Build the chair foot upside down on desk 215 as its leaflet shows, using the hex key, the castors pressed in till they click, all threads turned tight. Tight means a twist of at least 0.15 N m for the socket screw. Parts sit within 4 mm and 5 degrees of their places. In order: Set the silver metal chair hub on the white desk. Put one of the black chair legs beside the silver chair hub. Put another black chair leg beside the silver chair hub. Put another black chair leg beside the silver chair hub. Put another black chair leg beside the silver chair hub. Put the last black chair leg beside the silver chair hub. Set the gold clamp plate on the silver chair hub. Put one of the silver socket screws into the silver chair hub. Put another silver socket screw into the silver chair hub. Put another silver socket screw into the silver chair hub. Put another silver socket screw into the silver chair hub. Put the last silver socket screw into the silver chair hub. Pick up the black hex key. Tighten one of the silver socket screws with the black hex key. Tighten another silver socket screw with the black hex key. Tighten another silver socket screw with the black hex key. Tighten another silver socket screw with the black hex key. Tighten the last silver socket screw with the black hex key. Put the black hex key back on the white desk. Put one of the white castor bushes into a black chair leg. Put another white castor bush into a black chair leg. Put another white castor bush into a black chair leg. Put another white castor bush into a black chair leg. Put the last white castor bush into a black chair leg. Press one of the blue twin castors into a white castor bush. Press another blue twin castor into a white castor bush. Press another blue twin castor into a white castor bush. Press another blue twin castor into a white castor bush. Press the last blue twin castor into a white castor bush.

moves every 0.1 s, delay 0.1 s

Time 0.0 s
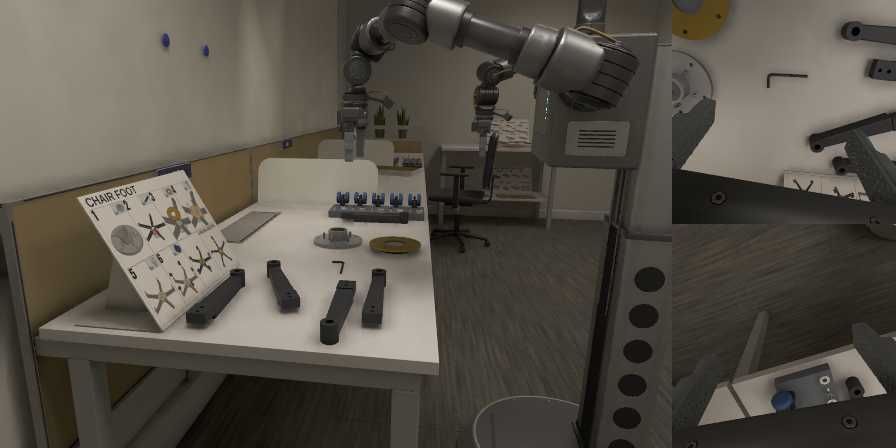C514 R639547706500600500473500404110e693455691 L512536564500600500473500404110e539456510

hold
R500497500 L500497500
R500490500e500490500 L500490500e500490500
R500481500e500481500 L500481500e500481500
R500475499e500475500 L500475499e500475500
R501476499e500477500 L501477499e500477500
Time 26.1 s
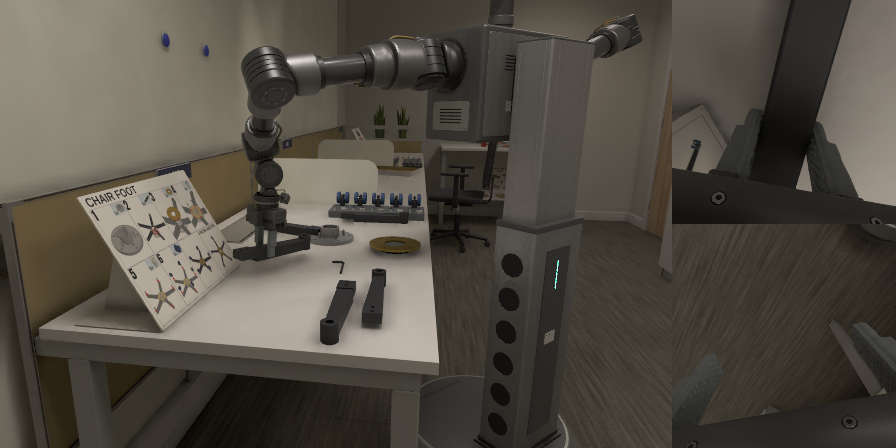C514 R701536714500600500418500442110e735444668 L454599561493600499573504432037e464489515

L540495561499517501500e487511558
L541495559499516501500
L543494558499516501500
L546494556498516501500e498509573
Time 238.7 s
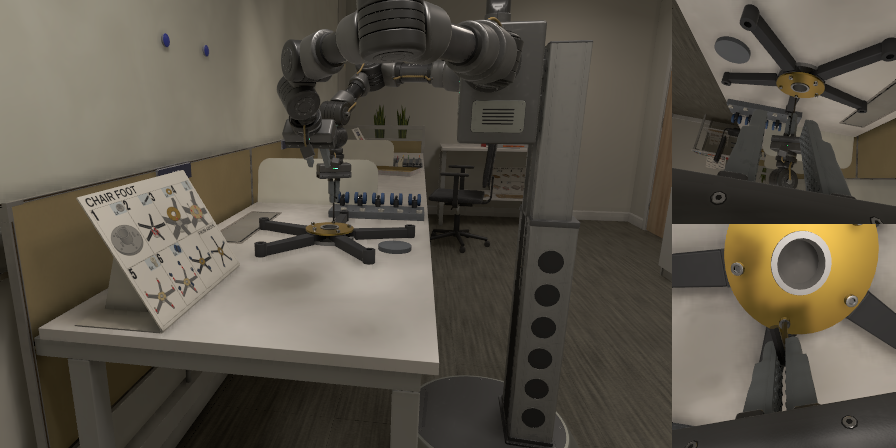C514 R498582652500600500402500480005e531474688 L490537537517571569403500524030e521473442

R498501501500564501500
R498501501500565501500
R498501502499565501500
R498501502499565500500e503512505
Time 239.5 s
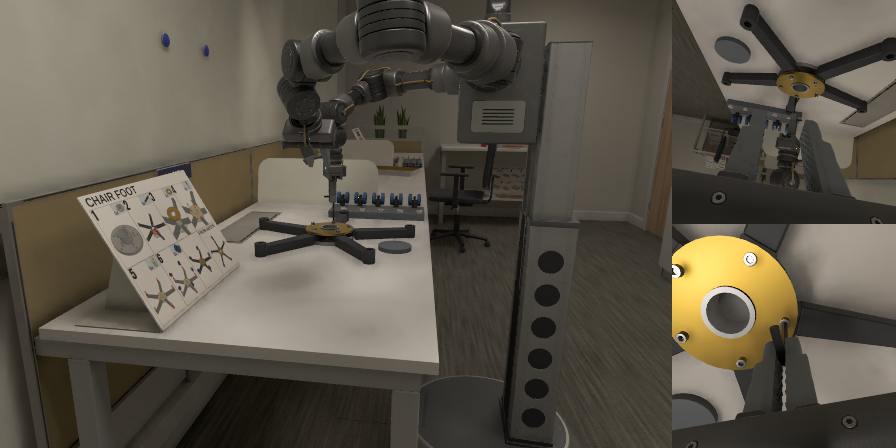C514 R497582653500600500490500600005e534484692 L490537537517571569403500524030e521473442

R500501503500565501500
R501501502500565501500e503510503
R501501502500564500500e501502501
R501501502500565500500e500500500
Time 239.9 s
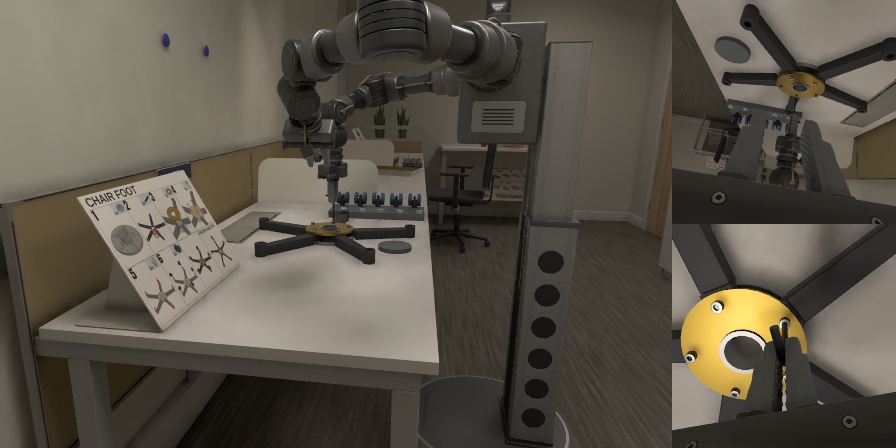C514 R498582654499600501567500574005e536489694 L490536537517571569403500524030e521473442

R501501501500565500500e499497499
R502501501501565500500
R502501500500564500500e500500500
R502501500500564500500e501501501
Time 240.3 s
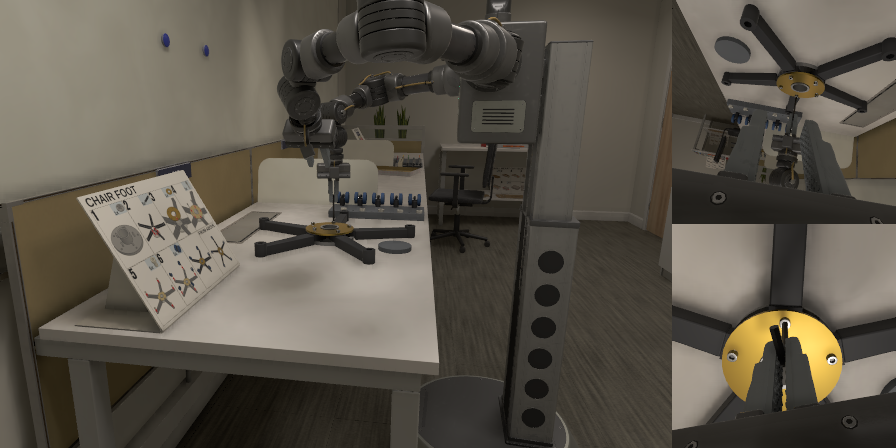C514 R498582654500600501600500499005e535489694 L490536537517571569403500524030e521473442

R502501500500564501500e500498501
R502501499500564500500e500500500
R502501499500565500500e500502500
R501502498500565500500e499500498
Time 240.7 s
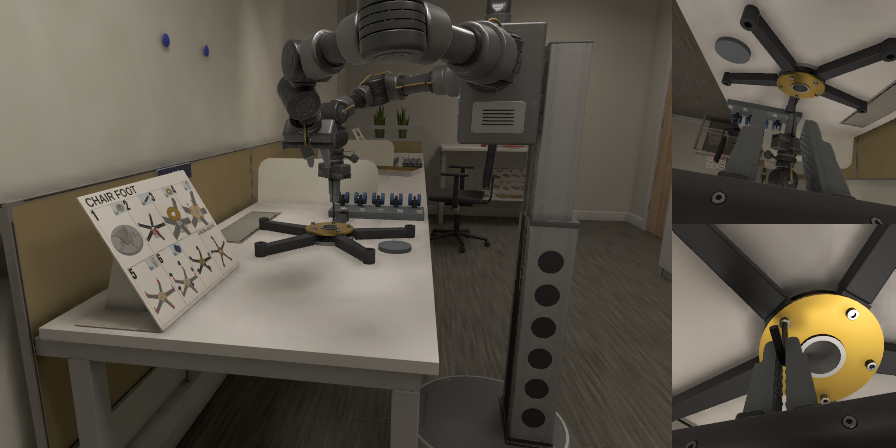C514 R499582654501600501566500425005e536488694 L490536537517571569403500524030e521473442

R501502498500564500500e500500500
R500502499500556500500
R500502499500544500500
R500502500501528501500
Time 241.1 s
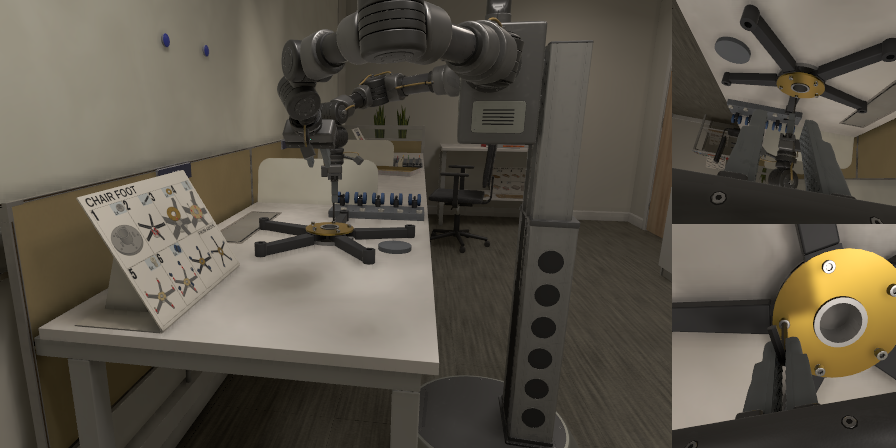C514 R499582653502600500496500400005e535488694 L490537537517571569403500524030e521473442

R500502500
hold
R500502500
hold
R500502500500495500500
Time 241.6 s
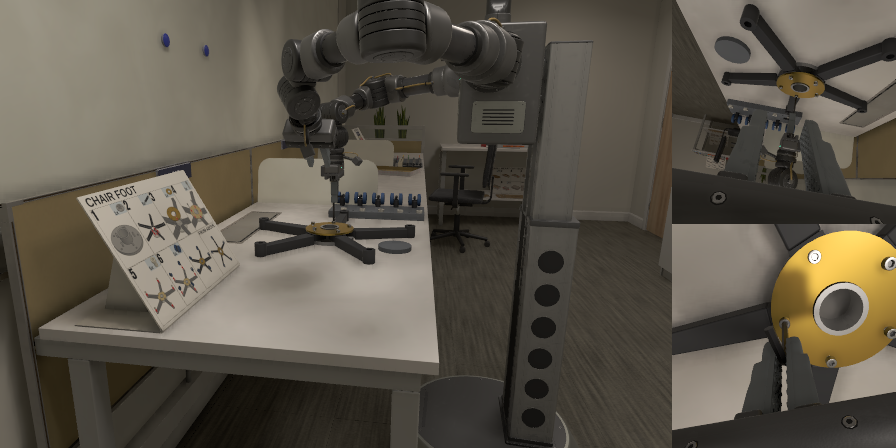C514 R499582653501600500480500402006e536490695 L490536537517571569403500524030e521473442

R500502501500484500500
R500500501501480500500
R501495501501486500500
R500492500501490500500
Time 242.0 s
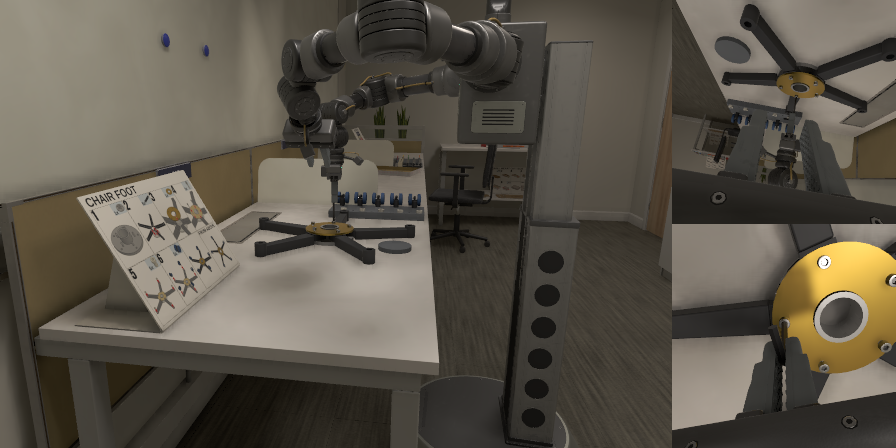C514 R499582653501600500498500400005e536489695 L490537537517571569403500524030e521473442

R499491500500488500500
R497493499500477500500e496489496
R495494498500464500500e495486494
R494495497500454500500
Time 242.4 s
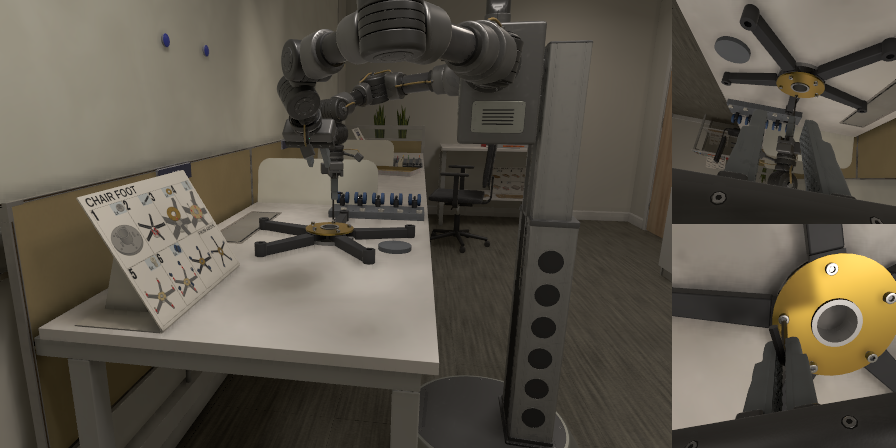C514 R499579653500600500520500402005e535487694 L490536537517571569403500524030e521473442

R494496496500451499500
R494497497499450500500
R494497497499450500500
R494498497499449500500e494488492
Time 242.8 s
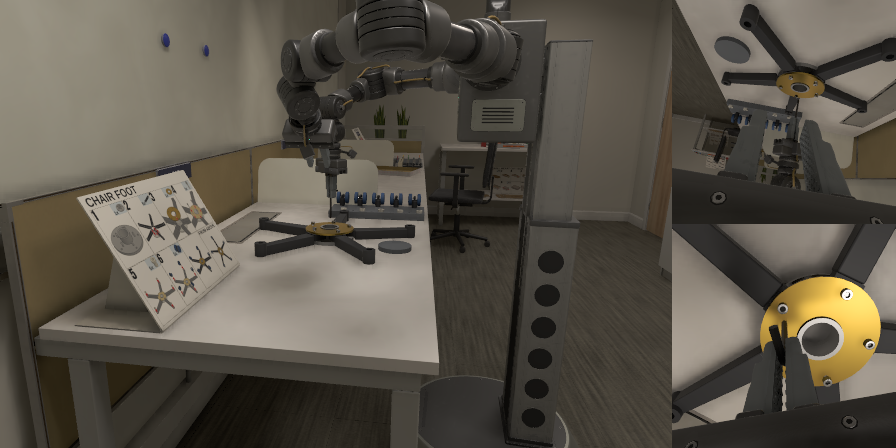C514 R496578652501600500574499433005e533482691 L490537537517571569403500524030e521473442

R493497496500449500500e492486489
R494497497500449500500e494487490
R494497497500450500500e495489492
R494499497499450501500e496489492
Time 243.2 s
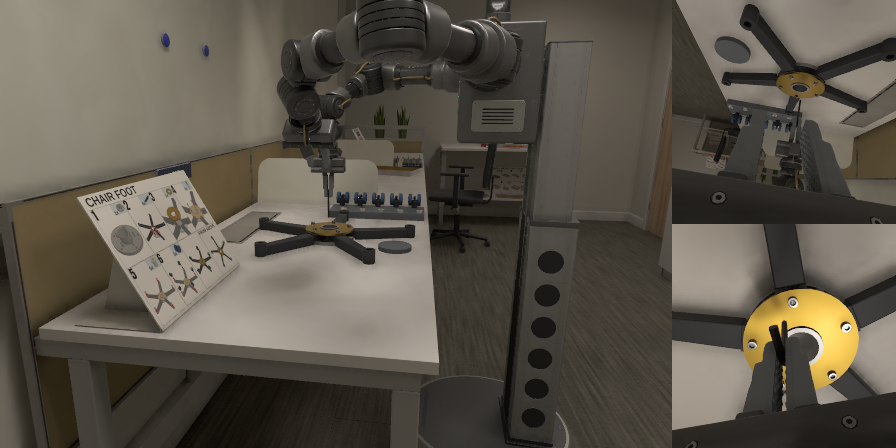C514 R494577650501600500600499493005e531478688 L490536537517571569403500524030e521473442

R494499497499449501500
R494498497500449500500
R494498497500449500500
R494498497500450500500
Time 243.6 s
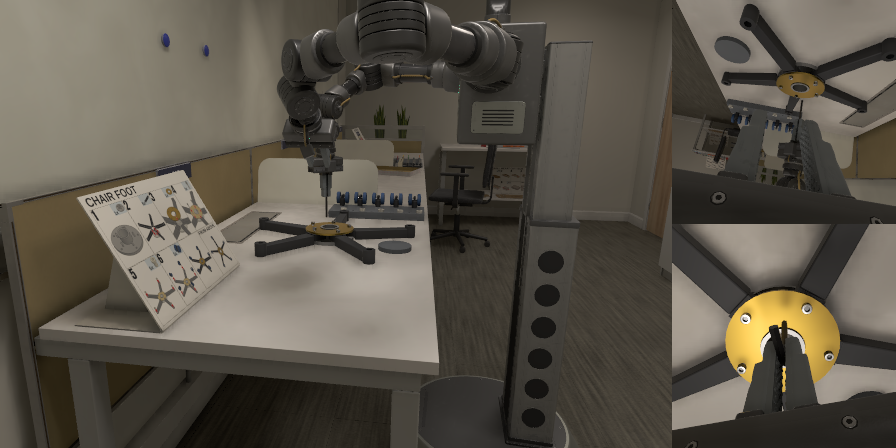C514 R491577649501600500583499556005e529474685 L490536537517571569403500524030e521473442

R494498497500450500500
R494498497500450501500e497494493
R494499497499450500500e497495493
R493499497499450500500e498500496
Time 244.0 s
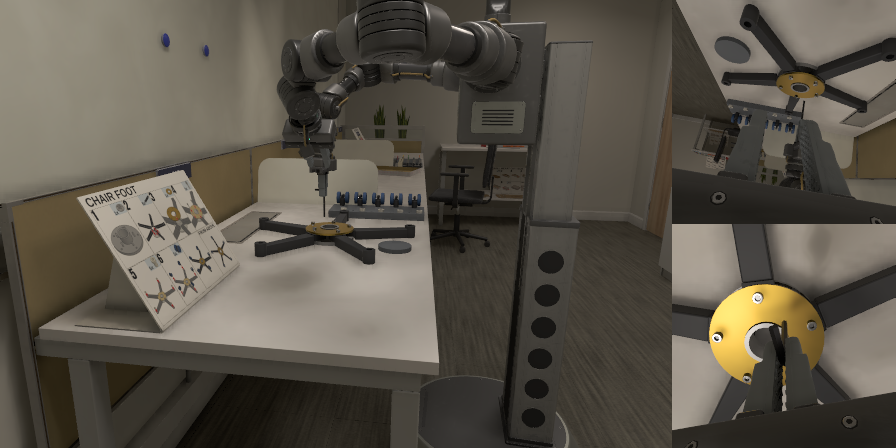C514 R489576648501600500531500595005e528470681 L490536537517571569403500524030e521473442

R493499497500450500500e497501494
R494499497500450501500e498504496
R494498496500449501500e498498495
R495499497499449500500e498501495
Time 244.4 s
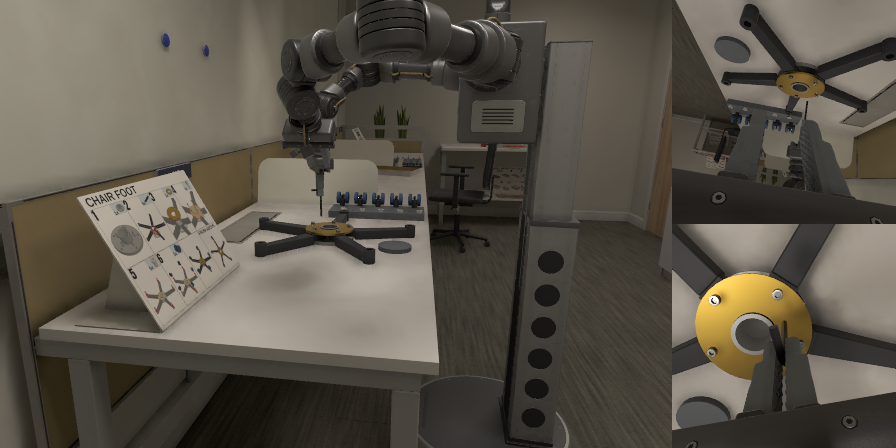C514 R487576647500600500467500594005e527471679 L490536537517571569403500524030e521473442

R494498497499449500500e498501496
R494499497500450500500e498502496
R494499497500450501500e498502496
R494499497500449500500e498501495
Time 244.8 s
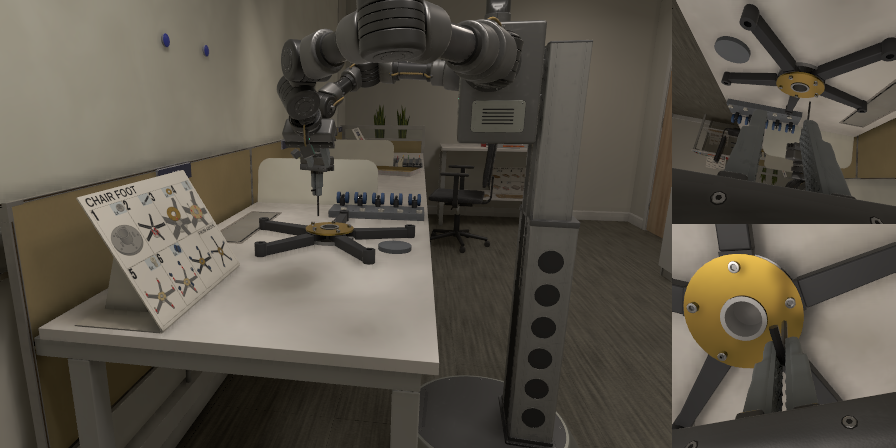C514 R484575646500600499416501554005e526471677 L490537537517571569403500524030e521473442

R493498497500449500500e498500495
R494499496500449500500e497501493
R494499497500449501500
R496500497500459500500
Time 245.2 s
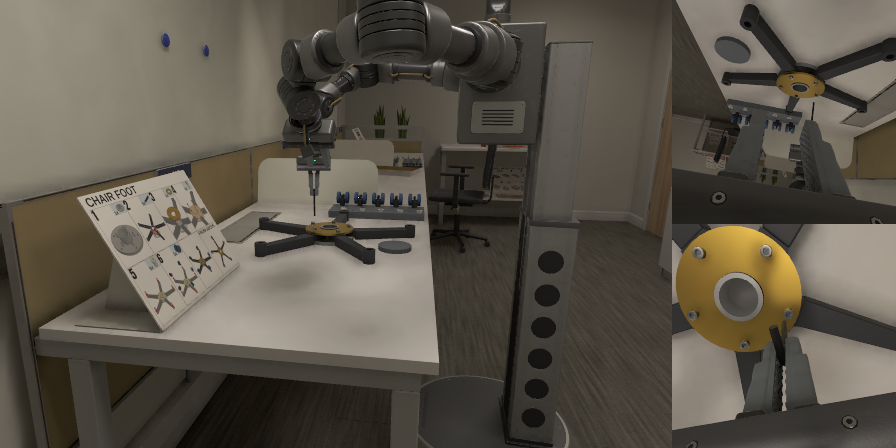C514 R482575644500600499400500491005e525471675 L490536537517571569403500524030e521473442

R497500499500477500500
hold
hold
hold
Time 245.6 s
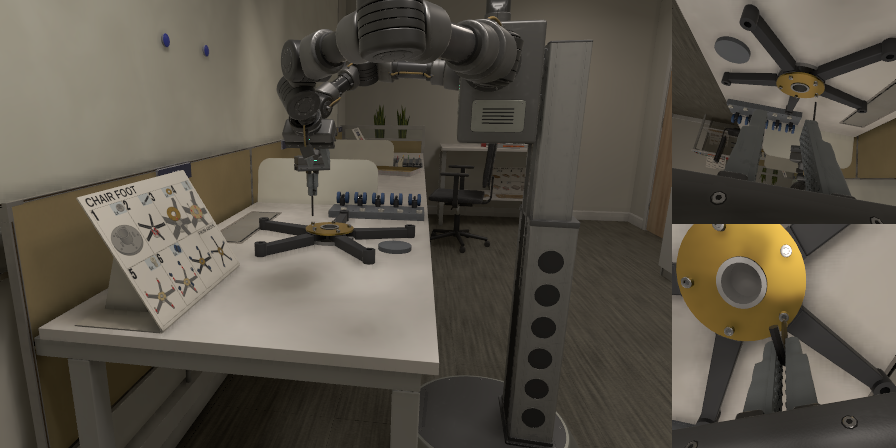C514 R481575644501600500407500463005e524470672 L490537537517571569403500524030e521473442

R501508501500499501500
R501515501
R501516501
R500509500
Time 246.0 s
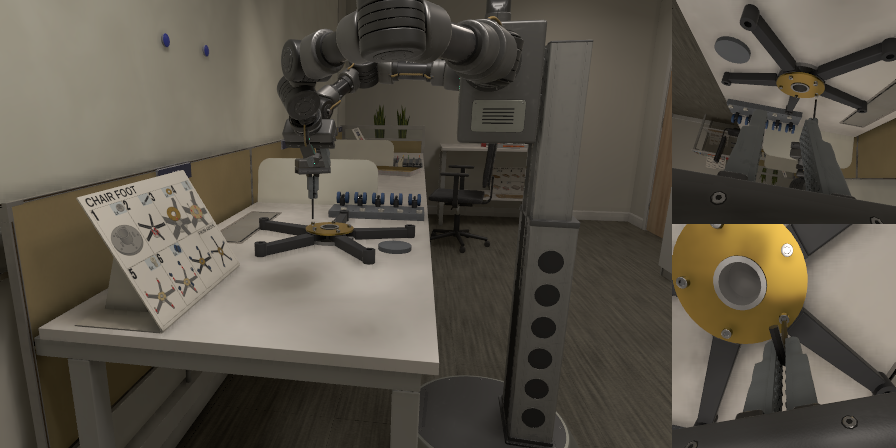C514 R481578644500600500407500462005e524472672 L490536537517571569403500524030e521473442

R500504500
R501503500
R501504500
R500505500
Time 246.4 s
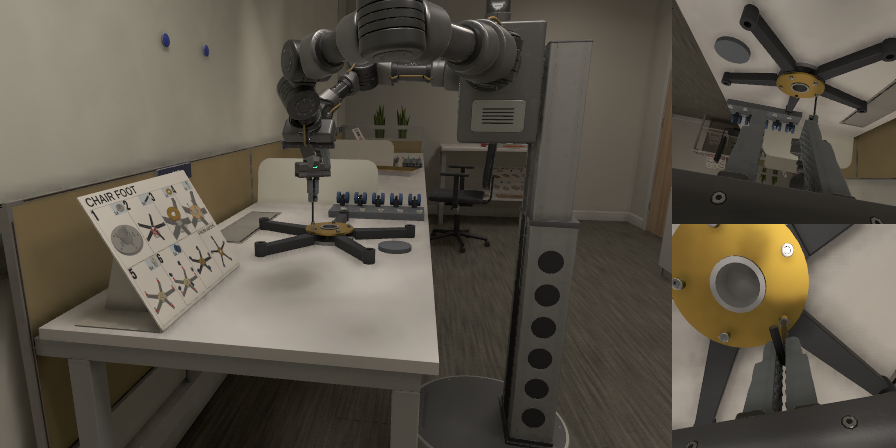C514 R481580644500600500407500462005e524474672 L490536537517571569403500524030e521473442

R500504500
hold
hold
R500501500500512500500
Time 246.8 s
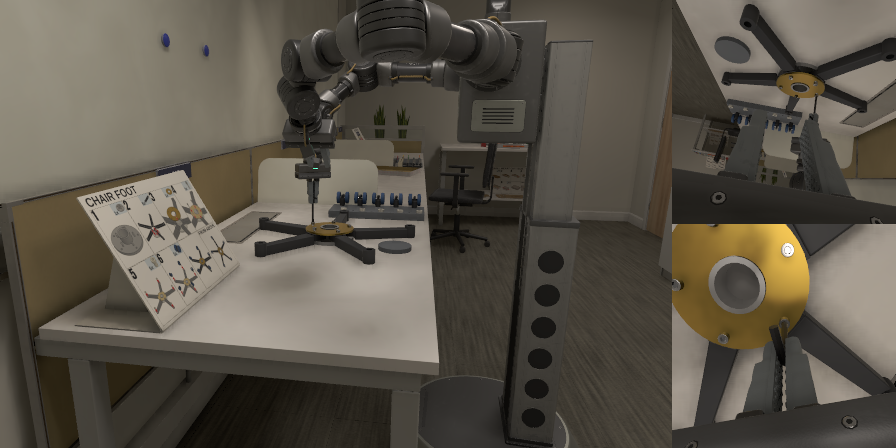C514 R481581644500600500407500462005e524475672 L490536537517571569403500524030e521473442

R499501500500526500500
R498501500500543500500
R498501500499556500500
R498501501499564501500
